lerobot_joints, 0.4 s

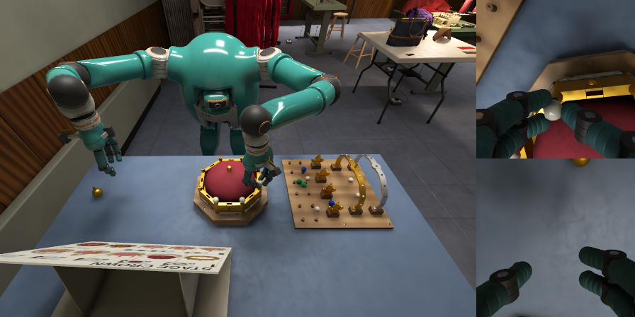R joints 112 65 -64 83 96 -103 -156, 577 -236 970, -1 -1 -100, -94 -34 1, 40, tips 0 -29 146, 12 28 147, -12 28 147. L joints 109 58 -68 83 -87 102 -4, 569 204 912, -7 9 -99, 59 -80 -12, 7, tips 0 13 145, 12 -11 146, -12 -12 146. Torso joints 386. Base. Camera 993 180 1421, -72 -7 -70, -8 100 -2
{"right_j1.pos": 111.7, "right_j2.pos": 64.8, "right_j3.pos": -64.0, "right_j4.pos": 82.5, "right_j5.pos": 96.2, "right_j6.pos": -103.0, "right_j7.pos": -155.6, "right_grip.pos": 32, "right_thumb_x.pos": 0.0, "right_thumb_y.pos": -29.1, "right_thumb_z.pos": 145.7, "right_index_x.pos": 11.5, "right_index_y.pos": 27.7, "right_index_z.pos": 146.8, "right_middle_x.pos": -11.5, "right_middle_y.pos": 27.8, "right_middle_z.pos": 146.8, "left_j1.pos": 109.5, "left_j2.pos": 58.1, "left_j3.pos": -68.3, "left_j4.pos": 82.6, "left_j5.pos": -86.7, "left_j6.pos": 102.3, "left_j7.pos": -3.8, "left_grip.pos": 6, "left_thumb_x.pos": 0.0, "left_thumb_y.pos": 12.8, "left_thumb_z.pos": 144.6, "left_index_x.pos": 11.5, "left_index_y.pos": -11.4, "left_index_z.pos": 146.4, "left_middle_x.pos": -11.5, "left_middle_y.pos": -12.0, "left_middle_z.pos": 146.2, "t1.pos": 386.1, "forward.pos": 0.0, "left.pos": 0.0, "turn_left.pos": 0.0}

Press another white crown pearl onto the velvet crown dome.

{"right_j1.pos": 111.8, "right_j2.pos": 64.7, "right_j3.pos": -64.0, "right_j4.pos": 82.3, "right_j5.pos": 96.2, "right_j6.pos": -103.1, "right_j7.pos": -155.7, "right_grip.pos": 32, "right_thumb_x.pos": 0.0, "right_thumb_y.pos": -29.1, "right_thumb_z.pos": 145.8, "right_index_x.pos": 11.5, "right_index_y.pos": 28.1, "right_index_z.pos": 146.9, "right_middle_x.pos": -11.5, "right_middle_y.pos": 28.1, "right_middle_z.pos": 146.9, "left_j1.pos": 109.8, "left_j2.pos": 58.3, "left_j3.pos": -70.0, "left_j4.pos": 82.7, "left_j5.pos": -86.2, "left_j6.pos": 100.8, "left_j7.pos": -3.9, "left_grip.pos": 0, "left_thumb_x.pos": 0.0, "left_thumb_y.pos": 3.4, "left_thumb_z.pos": 140.7, "left_index_x.pos": 11.5, "left_index_y.pos": -4.4, "left_index_z.pos": 143.0, "left_middle_x.pos": -11.5, "left_middle_y.pos": -4.8, "left_middle_z.pos": 143.1, "t1.pos": 385.8, "forward.pos": 0.1, "left.pos": 0.1, "turn_left.pos": 0.0}
